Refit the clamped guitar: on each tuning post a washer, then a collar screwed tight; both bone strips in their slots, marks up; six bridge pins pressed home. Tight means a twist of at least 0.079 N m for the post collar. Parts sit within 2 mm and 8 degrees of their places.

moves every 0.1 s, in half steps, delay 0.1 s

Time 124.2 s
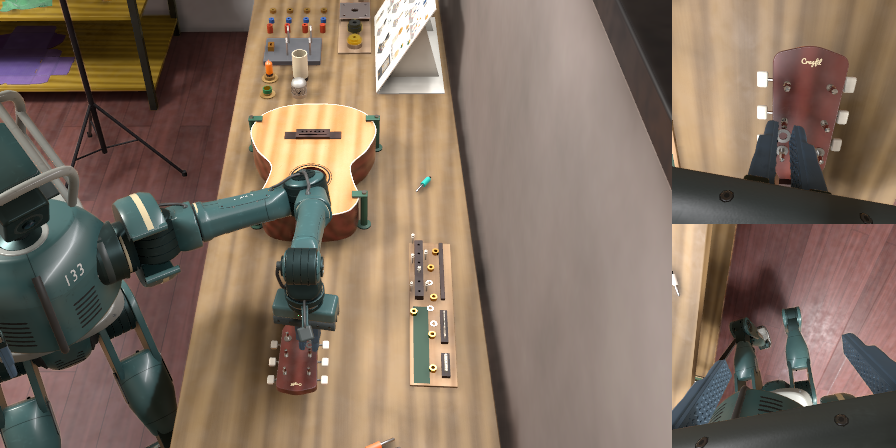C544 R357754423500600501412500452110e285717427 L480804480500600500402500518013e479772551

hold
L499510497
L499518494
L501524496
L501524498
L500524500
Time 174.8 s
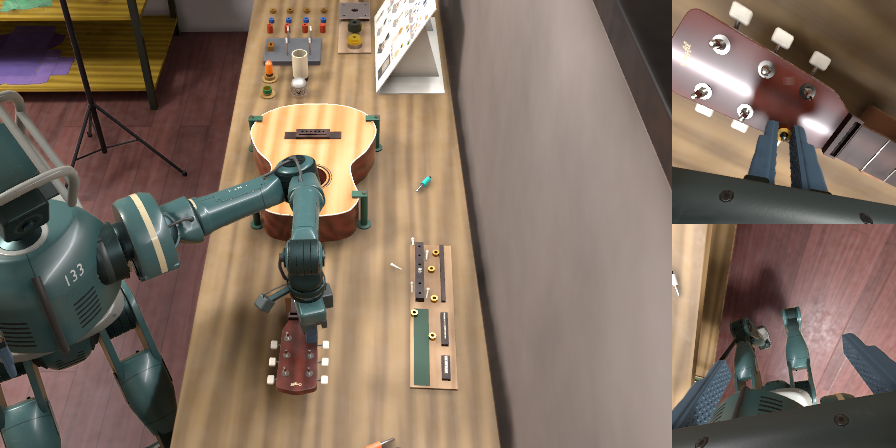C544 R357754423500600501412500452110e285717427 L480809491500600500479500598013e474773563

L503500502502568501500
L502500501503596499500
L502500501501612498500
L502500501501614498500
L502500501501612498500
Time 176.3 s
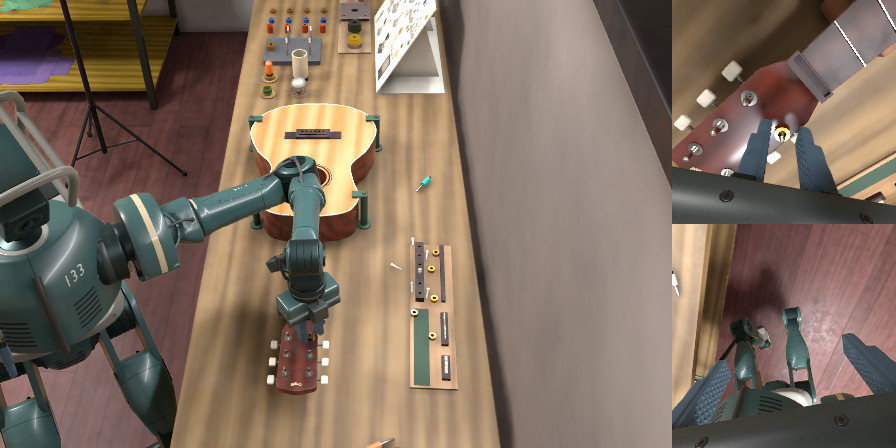C544 R357754423500600501412500452110e285717427 L481809491500600500578500562025e474773563

L500500500500380500500
L500500500500378500500
L500502500498378499500
L500500500498380499500
L500500500498378499500
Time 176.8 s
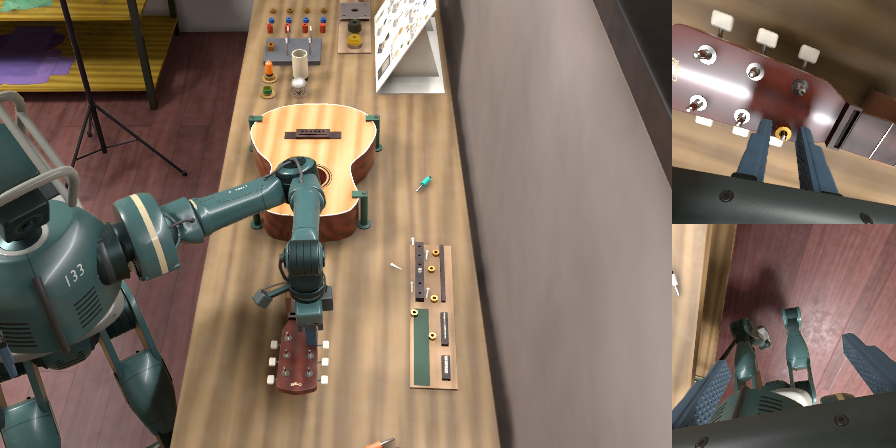C544 R357754423500600501412500452110e285717427 L481809491501600500480500598025e474773563

L500500500498378499500
L500500500498380499500
L500500500497378501500
L500500500499378502500
L500500500500380500500
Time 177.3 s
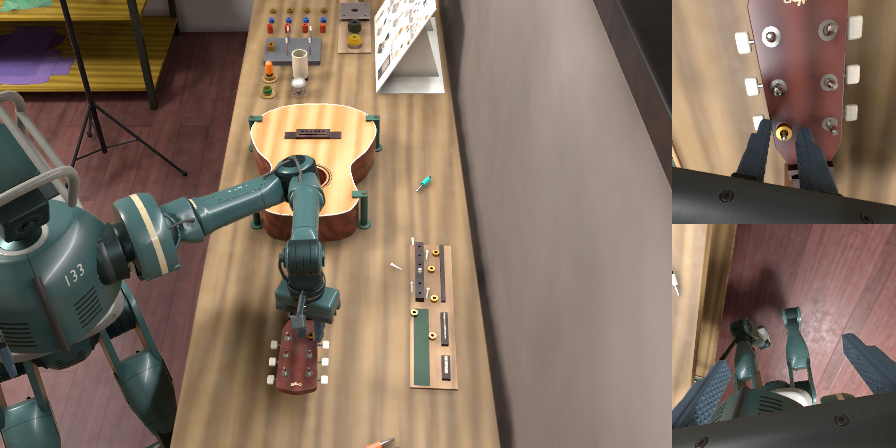C544 R357754423500600501412500452110e285717427 L481809491501600500403501525025e474773564

L500500500500378500500
L500500500498378499500
L500500500498378499500
L500500500500378500500
L500500500500378500500
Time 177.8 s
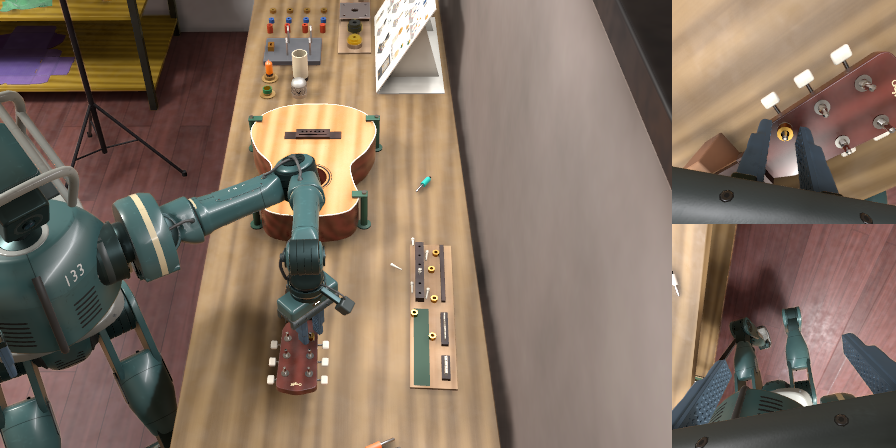C544 R357754423500600501412500452110e285717427 L481809491500600500434500425025e474772564

L500500500500378500500
L500500500498380499500
L500500500498378499500
L500500500500378500500
L500500500500380500500
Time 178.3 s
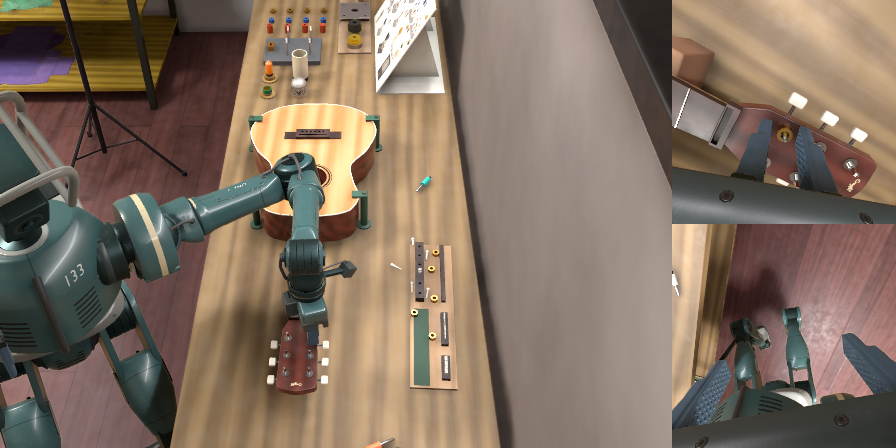C544 R357754423500600501412500452110e285717427 L481809491500600500538499408025e473772564

L500500500500386500500
L500500500500428500500
L500500500500472500500
hold
hold
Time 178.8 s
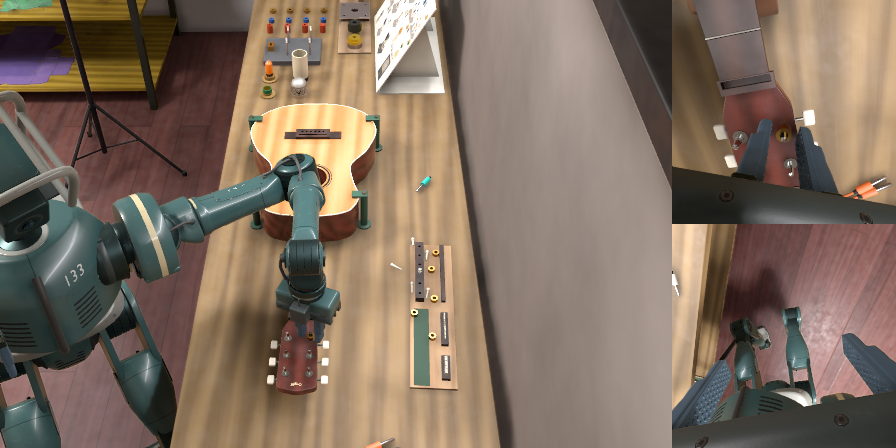C544 R357754423500600501412500452110e285717427 L481809491500600500591500459025e474772564

L500500500500520500483
L500500500500542500500
L500500500500570500500
L500500500502590501500
L500500500502602501500
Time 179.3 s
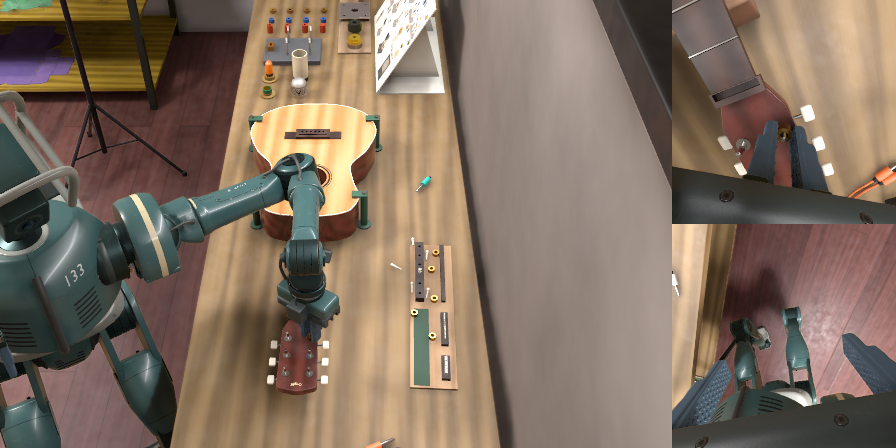C544 R357754423500600501412500452110e285717427 L481809491500600500581500442014e474772564

L499500502502602501500
L499500502500602500500
L499500502502602501500
L499500502502604501500
L499500502503602499500
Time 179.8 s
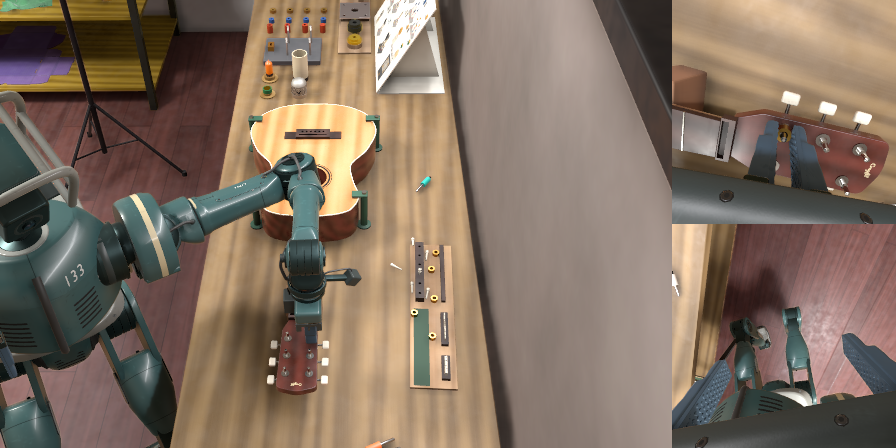C544 R357754423500600501412500452110e285717427 L481809491500600500493500400014e474772564

L499500502503604499500
L499500502503602499500
L498500503503602499500
L499500504503604499500
L499500504503602499500
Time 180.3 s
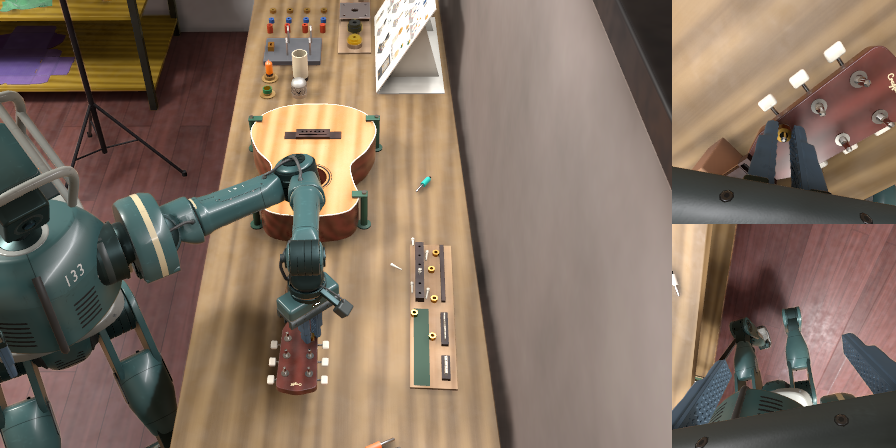C544 R357754423500600501412500452110e285717427 L481809491500600499421500438013e474772564

L499500504503598499500e504508498
L501500503503584499500
L501498503503570499500
L501498503503560499500
L501498503501556498500
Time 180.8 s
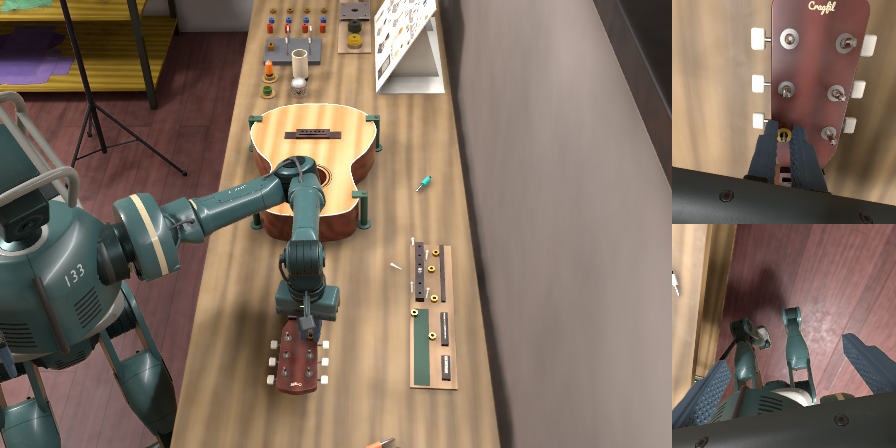C544 R357754423500600501412500452110e285718427 L480809491500600500403500525013e474773563

L502498504500556500500
L502498504500558500500
L502498504501558498500
L502498504503558499500
L502498504503556499500
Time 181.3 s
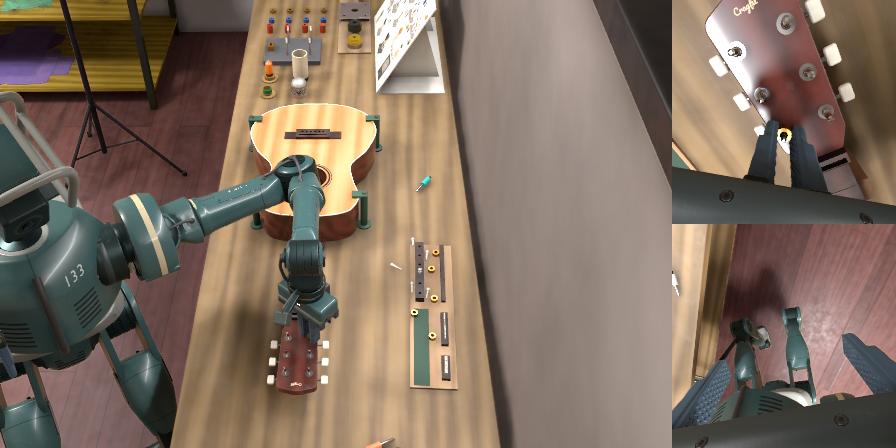C544 R357754423500600501412500452110e285718427 L480809491500600499429500570013e474773564

L502498504501556498500
L502498504501556498500
L502498504503558499500
L503498502503558499500
L503498502501558498500
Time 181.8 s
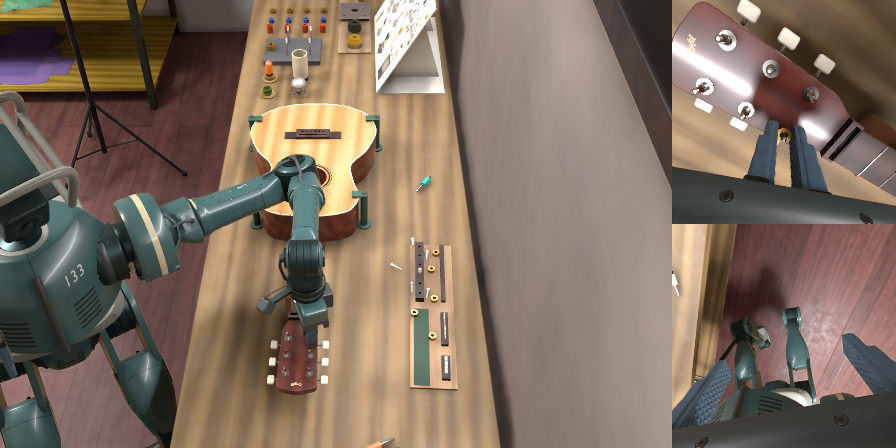C544 R357754423500600501412500452110e285718427 L480809491500600499474501597013e474773564

L503498502501556498500
L503498502501556498500
L503498502501556498500
L503498502501558498500
L502498501501558498500
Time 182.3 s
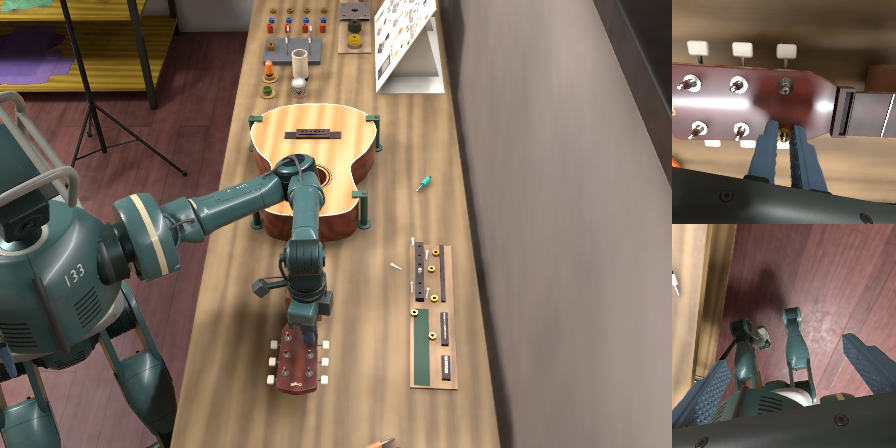C544 R357754423500600501412500452110e285718427 L480809491500600499526501596013e474772564

L502498501501556498500
L502498501501556498500
L502498501501558498500
L502498501501558498500
L502498501501554498500
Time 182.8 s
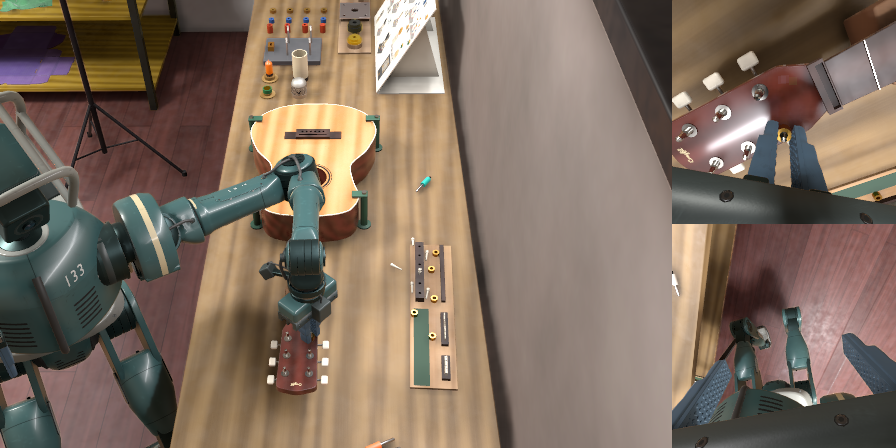C544 R357754423500600501412500452110e285718427 L480809491500600499572501570013e474772564

L502498501501532498500
L502498501501512498500
hold
hold
L502498501501480498512
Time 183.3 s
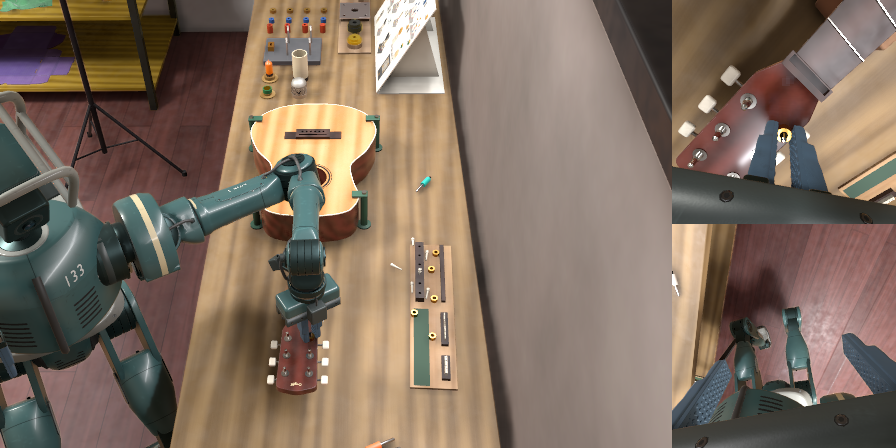C544 R357754423500600501412500452110e285718427 L480809491500600499587501549013e474772564

L502498501501456498500
L500500500501426498500
L498500499500400500500
L498500499500388500500
L500502500498384499500
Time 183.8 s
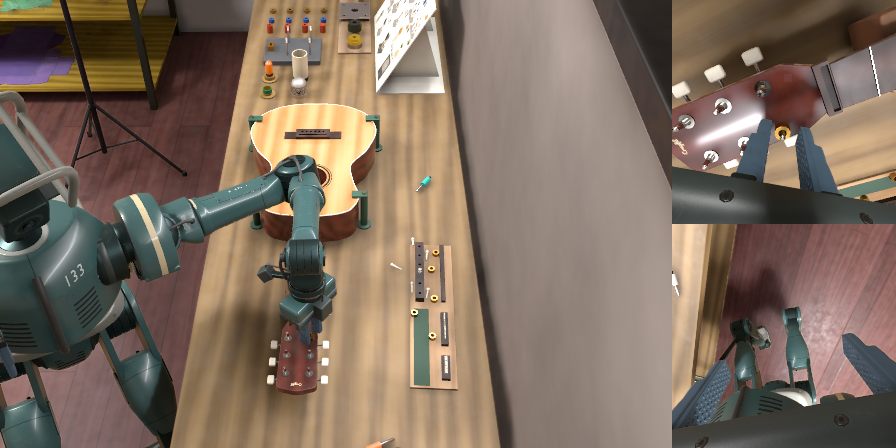C544 R357754423500600501412500452110e285718427 L481809491500600500552500585025e474773563

L500502500498384499500
L500500500500384500500
L500498500500384500500
L500500500498384499500
L500500500498384499500
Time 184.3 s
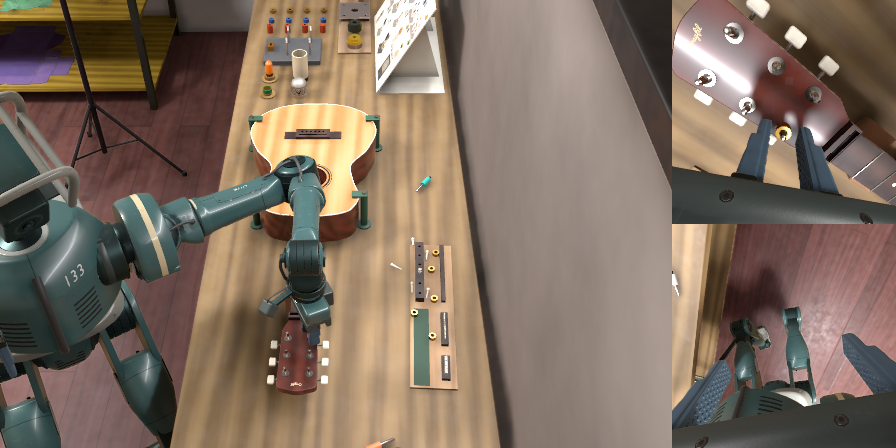C544 R357754423500600501412500452110e285718427 L481809491500600500461500592025e474773563

L500500500498384499500
L500500500500384500500
L500500500500384500500
L500500500498384499500
L500500500498392499500
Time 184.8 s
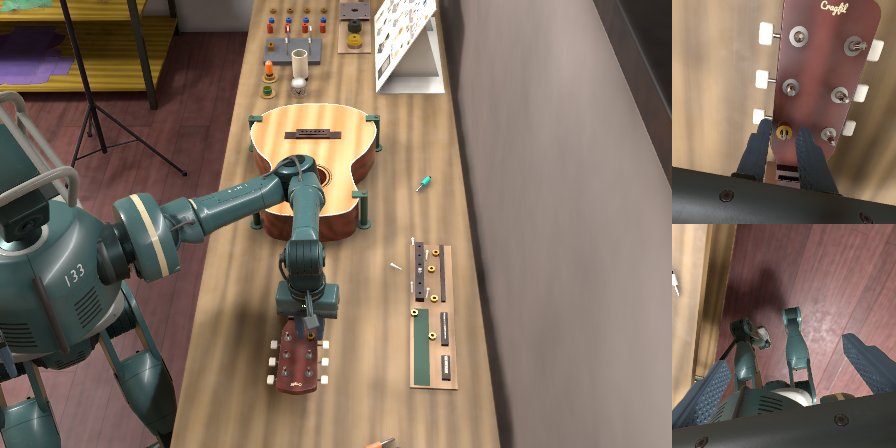C544 R357754423500600501412500452110e285718427 L480809491500600500400500500025e474773563

L500500500500430500500
L500500500500474500500
hold
hold
L500500500500520500483
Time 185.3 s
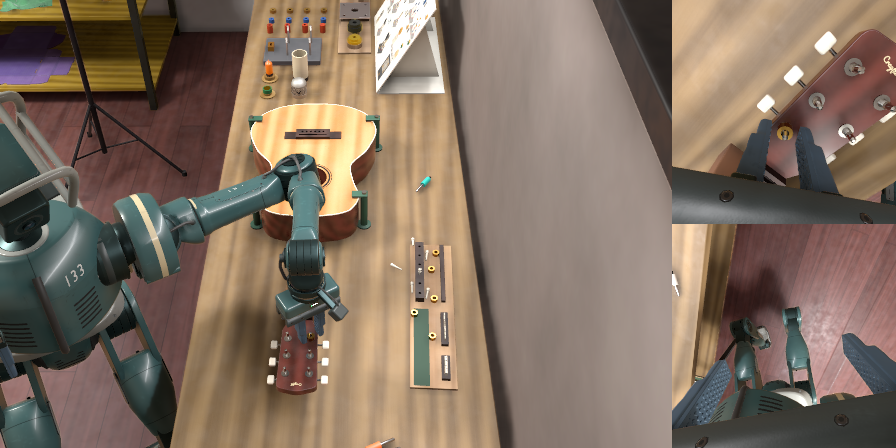C544 R357754423500600501412500452110e285718427 L481809491501600500413501450025e474772564

L500500500500540500500
L500500500500552500500
L500500500500556500500
L500500500502556501500
L500500500502556501500
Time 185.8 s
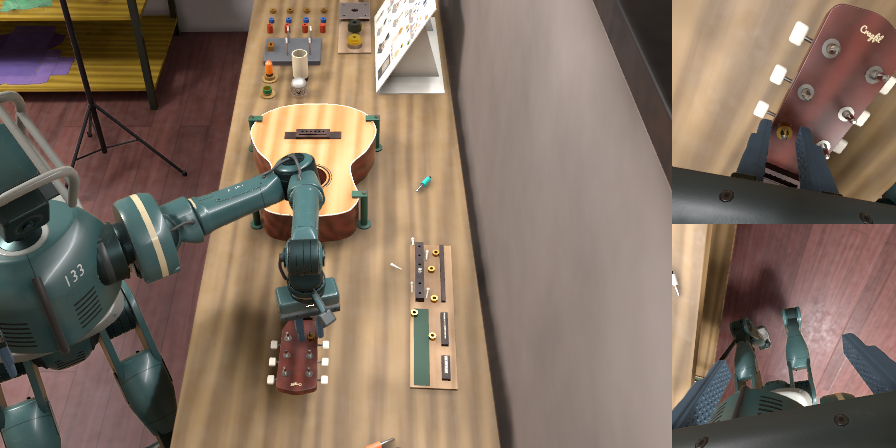C544 R357754423500600501412500452110e285718427 L481809491501600500401501483025e474772564

L501500498500558500500
L500500500500558500500
L500500500500558500500
L500500500500556500495
L500500500500558500504
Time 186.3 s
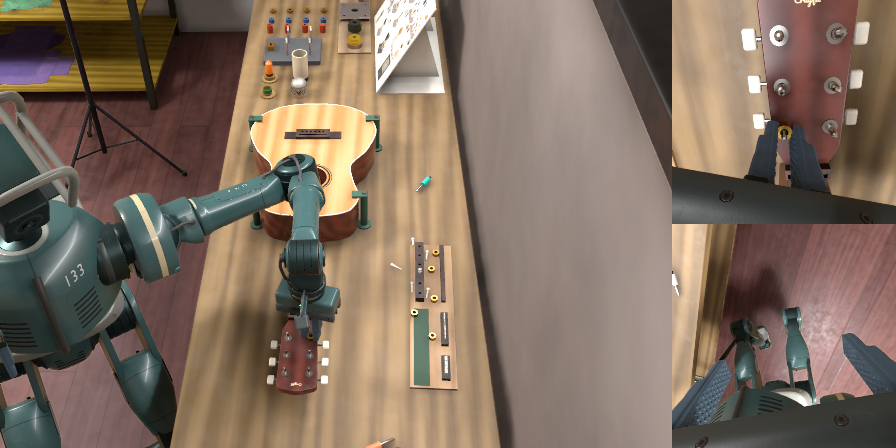C544 R357754423500600501412500452110e285718427 L481809491501600500406500534013e474772564

L500500500500482500500
hold
hold
hold
hold
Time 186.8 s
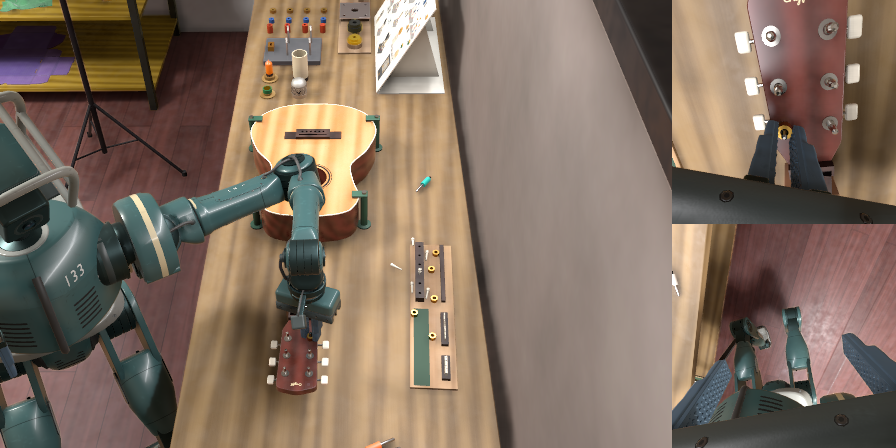C544 R357754423500600501412500452110e285718427 L481809491500600500407500537013e474772564

L500500500500524500500
L500500500500546500500
L500500500500536500500
hold
L500500500500504500500
